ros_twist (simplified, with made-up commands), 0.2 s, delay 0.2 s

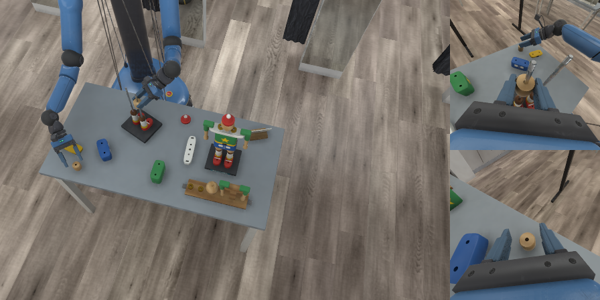R 732 -390 69, 79 23 -56, 27 -96 0, 59. L 599 -37 252, 23 -79 -56, -96 -27 0, 38. Base. Camera 1575 38 1637, -42 16 -89, 26 96 5

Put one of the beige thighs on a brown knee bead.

right_twist: {linear: {x: 0.000, y: 0.000, z: 0.000}, angular: {x: 0.00, y: 0.00, z: 0.00}}
right_gripper: {position: 0.059}
left_twist: {linear: {x: 0.000, y: 0.000, z: -0.144}, angular: {x: 0.00, y: 0.00, z: 0.00}}
left_gripper: {position: 0.001}
cmd_vel: {linear: {x: 0.000, y: 0.000}, angular: {z: 0.00}}
